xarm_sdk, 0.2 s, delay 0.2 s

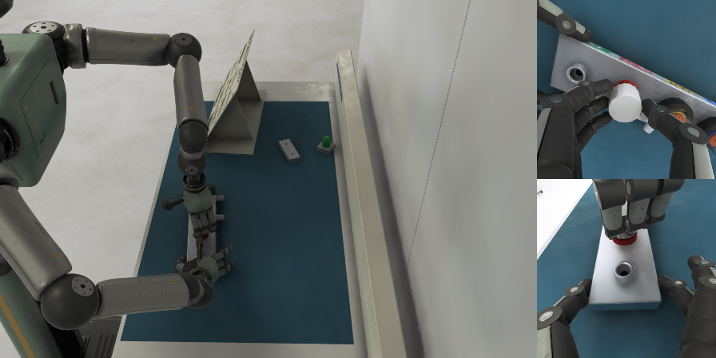R 466 -58 933, -10 86 -50, 99 12 0, 73, tips 0 -48 145, 23 78 145, 0 42 146, -23 78 145. L 455 29 977, -1 1 -100, -45 89 1, 36, tips 0 26 144, 23 -25 146, 0 -28 146, -23 -25 146. Base. Camera 687 -1052 2095, -3 75 -66, 100 2 -1
right.set_servo_cartesian([465.5, -57.9, 933.1, 179.5, -60.2, 97.2])
right.set_gripper_position(492)
right.move_thumb(0.0, -48.4, 145.5)
right.move_index(23.0, 78.4, 145.1)
right.move_middle(0.0, 42.2, 146.1)
right.move_ring(-23.0, 78.4, 144.7)
left.set_servo_cartesian([454.6, 28.7, 977.3, 179.4, -0.1, -153.5])
left.set_gripper_position(244)
left.move_thumb(0.0, 26.0, 144.4)
left.move_index(23.0, -25.5, 146.0)
left.move_middle(0.0, -27.9, 146.4)
left.move_ring(-23.0, -25.1, 145.9)
base.move(0.0, 0.0, 0.0)

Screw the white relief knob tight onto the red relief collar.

right.set_servo_cartesian([465.5, -58.1, 933.2, 179.4, -60.2, 97.3])
right.set_gripper_position(392)
right.move_thumb(0.0, -12.9, 138.2)
right.move_index(23.0, 78.6, 144.8)
right.move_middle(0.0, -9.6, 126.3)
right.move_ring(-23.0, 78.6, 144.7)
left.set_servo_cartesian([455.5, 29.2, 977.7, 179.3, -0.2, -181.6])
left.set_gripper_position(137)
left.move_thumb(0.0, 16.5, 142.1)
left.move_index(23.0, -21.2, 145.8)
left.move_middle(0.0, -18.9, 145.3)
left.move_ring(-23.0, -20.9, 145.7)
base.move(-0.2, -0.1, 0.0)
